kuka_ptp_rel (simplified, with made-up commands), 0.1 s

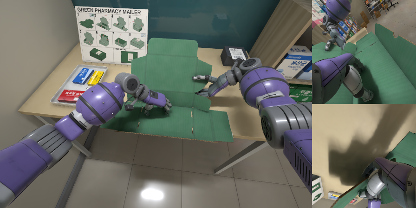R joints 77 15 -19 28 76 -88 96, 621 -110 99, 16 99 -5, -20 -1 -98, 39, tips 12 20 124, 21 74 125, 4 74 125, -9 93 121. L joints 55 24 -42 85 63 -67 -47, 495 45 17, 6 0 -100, -21 98 -1, 70, tips 16 -3 124, 21 -89 125, 4 -87 125, -13 -89 122. Torso joints 466. Base. Head 7 53. Camera 142 9 546, 60 7 -79, 12 -99 0

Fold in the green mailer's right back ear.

R: PTP_REL {A1 -0.59, A2 0.19, A3 0.09, A4 1.18, A5 0.03, A6 0.14, A7 0.21}
R: GRIP(39.8)
R: SET_index({index_x 0.0, index_y 1.2, index_z 0.2})
L: GRIP(65.8)
